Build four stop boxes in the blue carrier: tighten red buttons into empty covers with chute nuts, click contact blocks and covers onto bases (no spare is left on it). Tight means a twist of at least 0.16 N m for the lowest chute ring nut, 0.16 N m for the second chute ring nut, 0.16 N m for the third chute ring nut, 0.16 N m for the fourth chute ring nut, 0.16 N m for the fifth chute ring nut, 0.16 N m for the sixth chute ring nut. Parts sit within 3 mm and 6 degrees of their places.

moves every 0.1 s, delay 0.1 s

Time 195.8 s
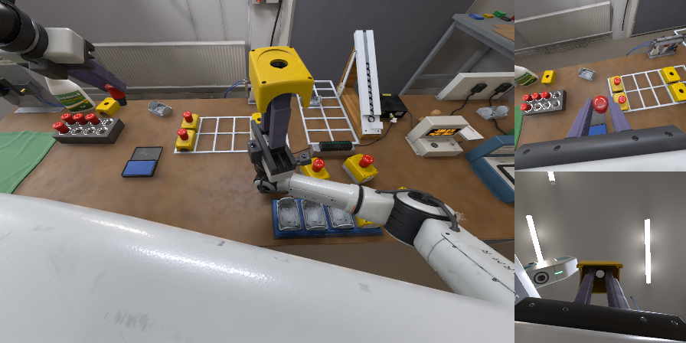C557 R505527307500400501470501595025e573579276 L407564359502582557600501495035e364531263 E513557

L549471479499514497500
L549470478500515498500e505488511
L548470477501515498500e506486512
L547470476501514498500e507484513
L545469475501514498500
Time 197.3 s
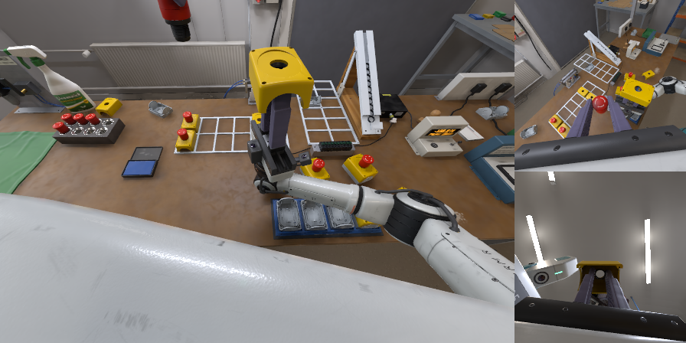C557 R505527307500400501470501595025e573579276 L480510317552572546567499426035e383499283 E513557

L547496481502506498500e526477512
L545507486
L539512490
L531511493
L517507497
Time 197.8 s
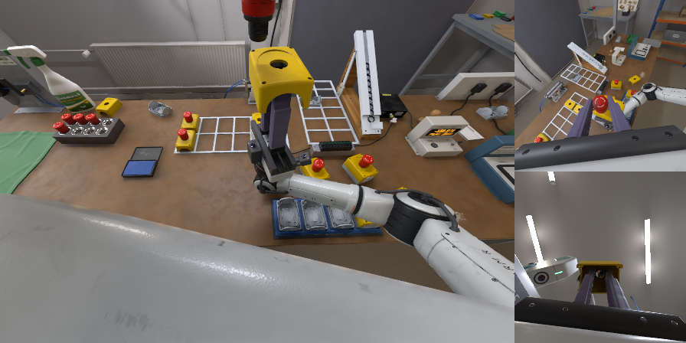C557 R505527307500400501470501595025e572579276 L504510308556571544562500422035e397488289 E513557

L505502499
hold
hold
hold
L499506500
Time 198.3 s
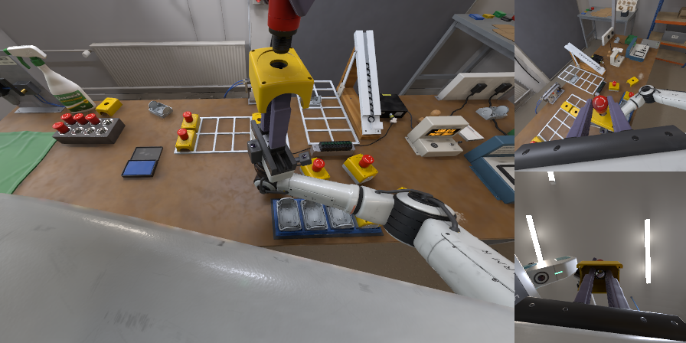C557 R505527307500400501470501595025e573579276 L506512308556570544562499421035e398488290 E513557

L499511500
L499511500
L500509500
L500508500499500500500
L500507500
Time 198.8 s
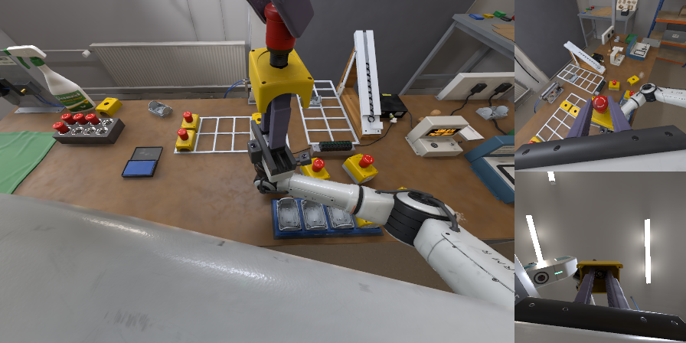C557 R505527307500400501470501595025e573579276 L506516308556570544562499421035e397490291 E513557

L500504500
hold
hold
L499500500500500500510
hold
hold
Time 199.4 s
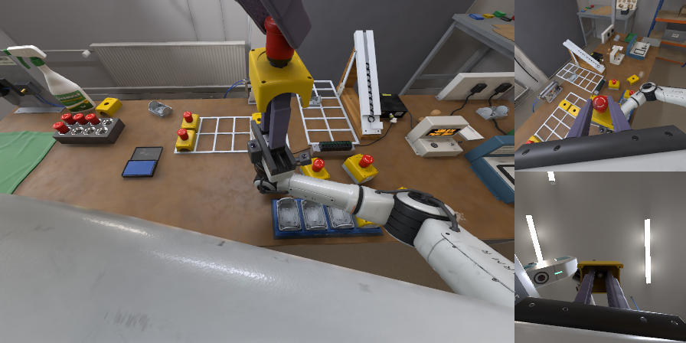C557 R505527307499400501470501595025e573579276 L506518308556570543562499421035e397491291 E513557

L500500500
hold
hold
L500501500499500502500
L500503500494500509500e514490503
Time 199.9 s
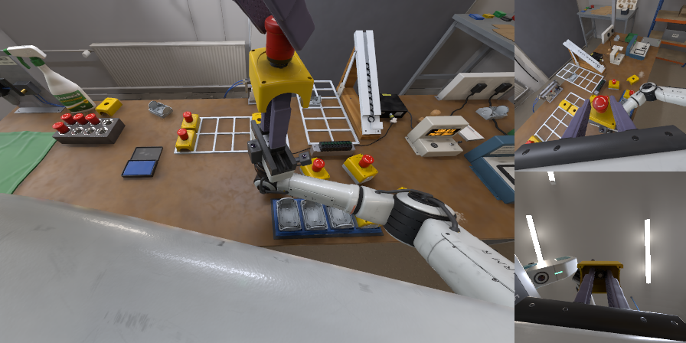C557 R505527307500400501470501595025e573579276 L506518308556571543562499421045e397490291 E513557

L500506500488500516500
L500508499485500520500
L499508499483500522500
L499507499483501522500
L499507499483501522500
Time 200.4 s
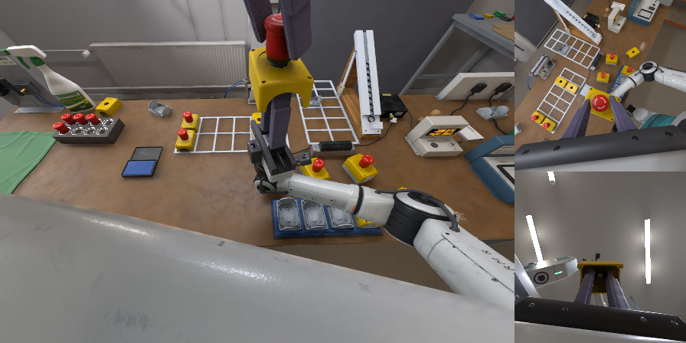C557 R505527307500400501470501595025e573579276 L506522307524595518562499421045e418482297 E513557

L499505499485500520500e545492505
L499503499488500517480
L499501499493500510500
L499501500
hold
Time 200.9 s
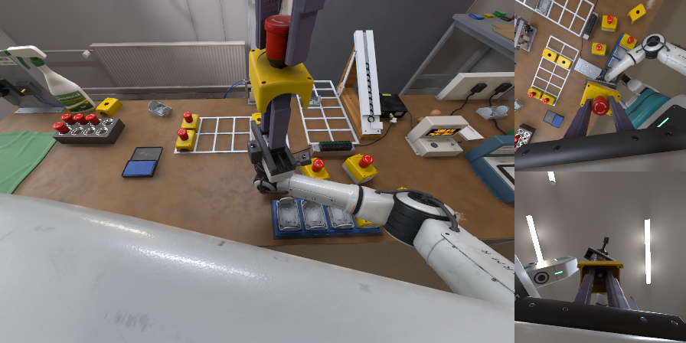C557 R505527307500400501470501595025e572579275 L505523307500600498561499421036e435481299 E513557

hold
hold
hold
hold
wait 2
R500499500500477501500 L500500500500514500500
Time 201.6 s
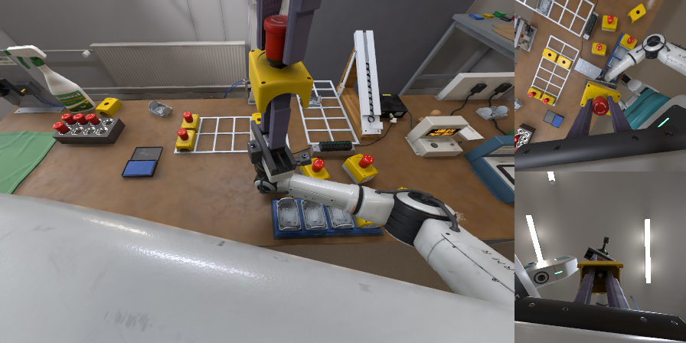C557 R505527307499400501469501595025e573579276 L505523307500600499561499421035e435481299 E513557

R500499500500455501500 L500501500500529500500e502506505
R500500500500448501500e501496503 L500501501500534500500e500501500
R501499500500447501500 L500501500500534499500
R501499499500447501500e501500500 L500500500500534499500e499500500
R500499500500447501500 L500501501500534500500e499497498
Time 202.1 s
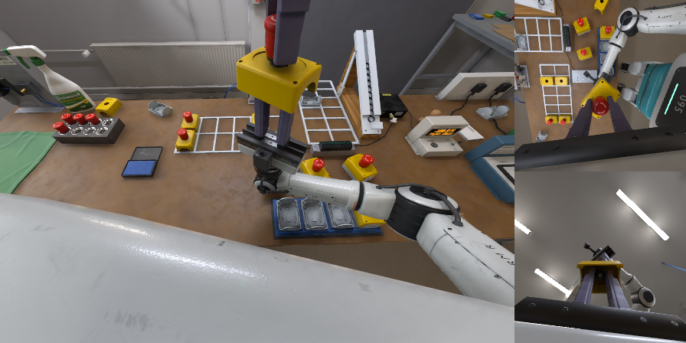C557 R505527307499400502405501530025e573577277 L505523307500600499504499400035e435482300 E513557

R500499499500447501500e499500500 L500500500500534500500
R500499499500447501500e499505497 L499500500501535500500e500500500
R500500500500447501500 L499501501500535500500e499500499
R501499500500447501500e499499501 L499500500500534500500e500499499
R501499500500447501500e500502499 L500501501501534500500e500499499
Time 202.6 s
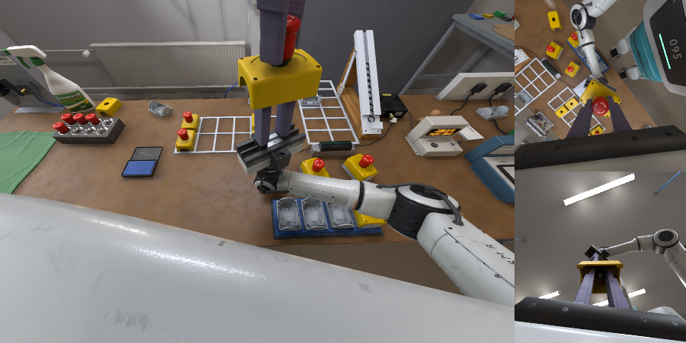C557 R505527307499400502425499434025e573576277 L505523307500600499442499419035e435482300 E513557

R501499500500447501500e500503498 L500501500500534500500e500501501
R500499499500447501500 L499500500500534500500e500499500
R500500500500447501500e500499501 L499501500500534500500
R500500500500446501500e500502499 L499500500500534500500e501501500
R501500500500447501500e500502499 L499501500500535501500e501498498
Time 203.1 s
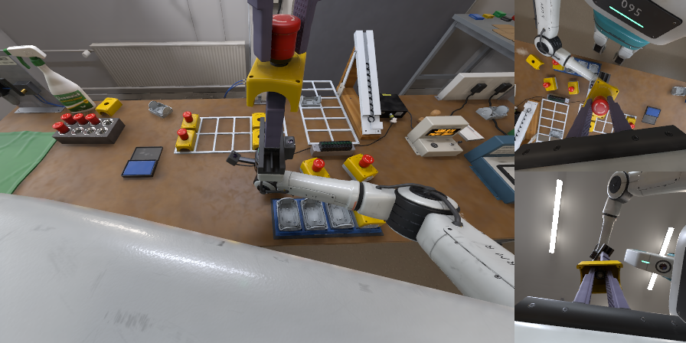C557 R505527307500400502518498402025e573577277 L505523307501600499404500472035e435482300 E513557

R501499499501447501500e500498501 L500500499500535500500e501500500
R501499500500447501500e500499500 L499500500500534500500e500499500
R500499500500447501500e500498501 L499500500500534500500e501501501
R501500500500447501500e500500500 L499500500500534500500e501500500
R501500500500447500500e501502498 L499501500500535501500e501499499
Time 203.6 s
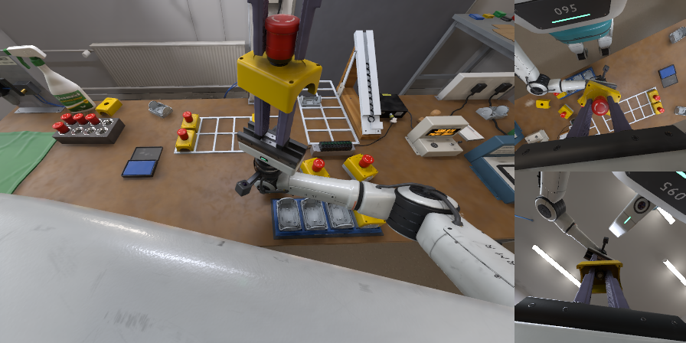C557 R505526307500400501593499464025e573576278 L505523307501600499407501537035e435482300 E513557

R501500500500447500500e501500500 L499500500500535500500
R500500500500447501500e500500500 L499500500500534500500
R500500501499447501500e500499501 L499500500500534501500
R500500500500447500500 L500500500500534501500
R501500500500451500500 L500500500500532500500e504507506
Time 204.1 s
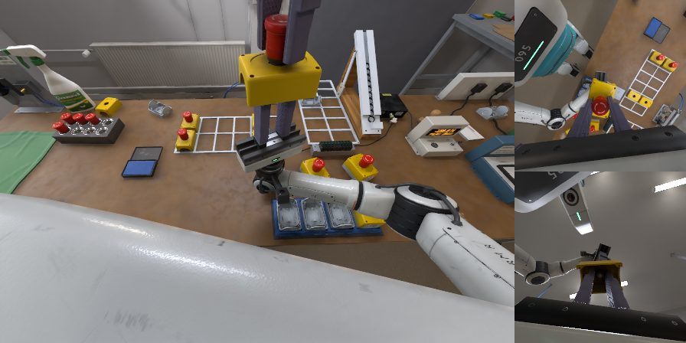C557 R505526307500400501579501561025e572575279 L505523307500600499450501587035e436486303 E513557

R500500500500470500500 L499500500500520500500
R500500500500490500500 L499500500
hold
hold
R500500500500500500510
R500500500500500500506
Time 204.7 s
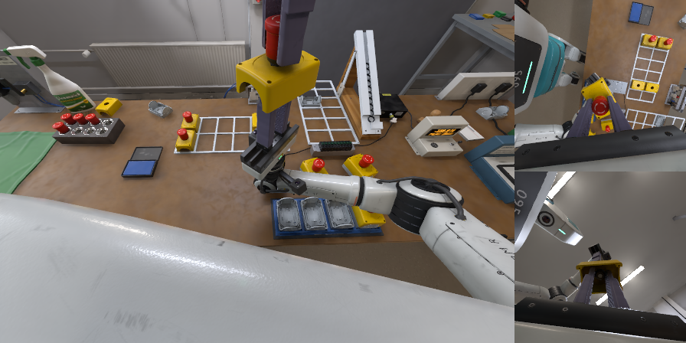C557 R505526307500400501560501580025e573573280 L505524307500600499466501594035e436487304 E513557

hold
hold
hold
hold
R500499500500512500500 L500500500500488500500
R500499500500533499500 L500500500500467500500e497491493
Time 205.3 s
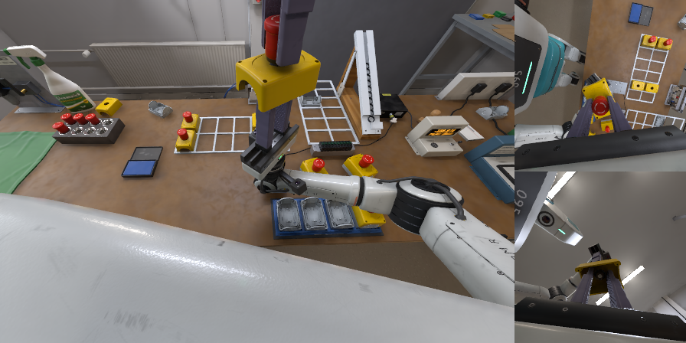C557 R505526307500400501562501578031e573574279 L505524307500600499463501593035e436487304 E513557

R500500500500548499500 L500500500500452501500
R500501499500552499500 L500500499500448501500e496487489
R500500500500552500500 L501500500500448500500
R500500500500553500500 L500499500501448500500e496486488
R499500500500553499500 L499500500500448501500
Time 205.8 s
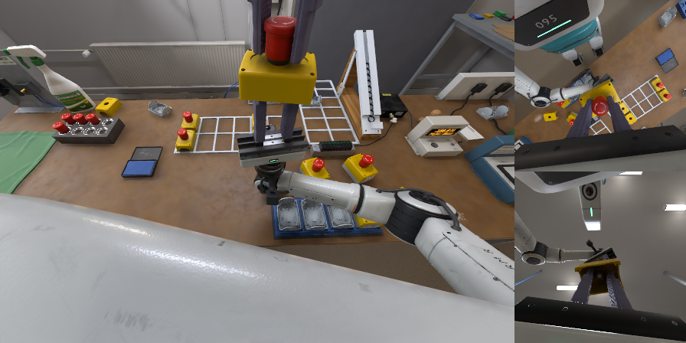C557 R505526307500400501600500498031e572581274 L505524307500600499404500527035e434479298 E513557

R500500500500552499500 L500500500500448501500e498487486
R500500500500552499500 L501500500500448500500
R500500499500552499500 L500499499500448500500e499486485
R500500500501552499500 L499500500500448501500
R500500500501553500500 L500500500500448501500e502487483
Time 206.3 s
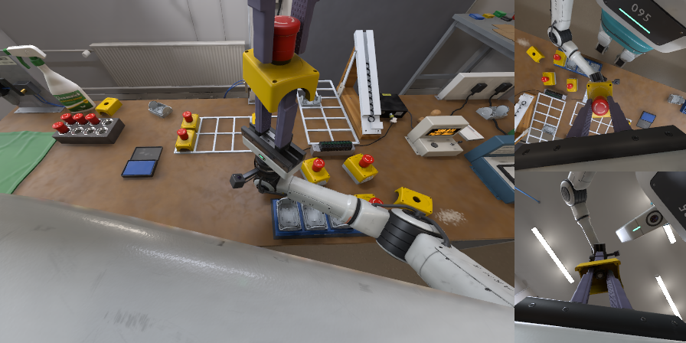C557 R505526307499400501551499414031e570588268 L505524307500600499426499433035e434472290 E513557

R500500500500553500500 L500500500500448501500
R500500500500552499500 L500499500500448501500e501493491
R500500500500552499500 L500499500500448500500e500498498
R500500500500552500500e493508491 L500500500500448500500e499500500
R500500500500552500500e497503497 L500500500500448501500e500500500
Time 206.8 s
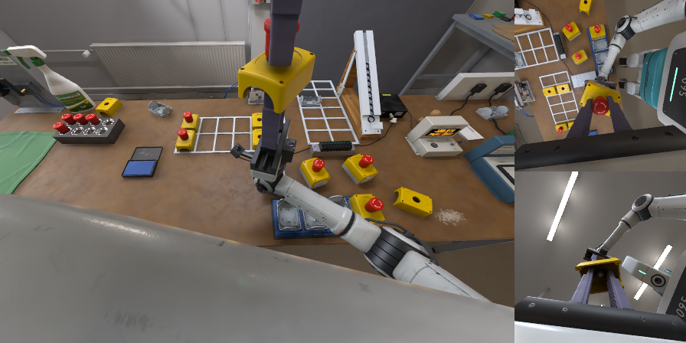C557 R505526307500400501453499412031e566595261 L505524307500600499517499401035e434469285 E513557

R500500500500552499500e499501498 L500500500500448501500e501500500
R500500500500553499500e500501499 L500500500500448501500e500501501
R500500500500553499500e500499501 L500500500500448500500e500501501
R500500500500552499500e500499500 L500500500500447500500e500500500
R500500500500552499500e499501499 L500500500500447501500e500500500
